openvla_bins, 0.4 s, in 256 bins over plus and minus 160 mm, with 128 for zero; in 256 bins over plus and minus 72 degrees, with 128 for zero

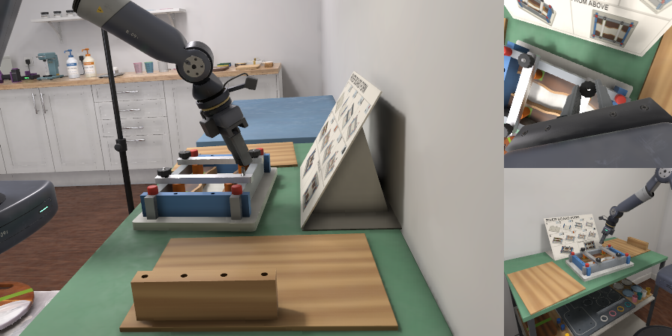R -22 -23 982, 40 82 42, 47 21 -86, 29. Base. Camera 379, -7 -96 -28

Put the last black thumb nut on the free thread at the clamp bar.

129 130 129 128 128 128 3 128 128 128
